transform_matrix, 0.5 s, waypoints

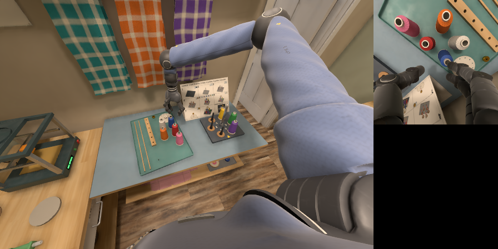R 801 -158 173, -1 -1 -100, 75 66 -1, 52, tips 0 -38 176, 15 36 178, -15 37 178. Base. Camera 134 -30 764, 65 -21 -73, -31 -95 0
matrix: -0.662 0.750 -0.008 0.801 0.750 0.662 -0.007 -0.158 0.000 -0.011 -1.000 0.173; gripper: 0.052; thumb: 0.000 -0.038 0.176; index: 0.015 0.036 0.178; middle: -0.015 0.037 0.178
base: 0.000 0.000 0.000

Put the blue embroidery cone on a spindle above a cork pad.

matrix: -0.625 0.781 0.001 0.821 0.781 0.625 -0.001 -0.130 -0.001 0.000 -1.000 0.149; index: 0.015 0.037 0.178
base: 0.000 0.000 -0.001
